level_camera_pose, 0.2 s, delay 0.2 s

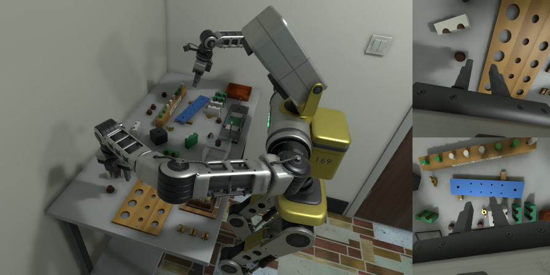R -3 661 1181, -20 98 4, 22 0 98, 32. L -234 742 671, 4 99 12, 96 -1 -29, 32. Base. Camera 833, 4 64 77, 100 -6 0
R499665545480598504522500598032 L442685418504599512596499471032 B500500500

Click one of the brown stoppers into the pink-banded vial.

L429692418500600501596500471032
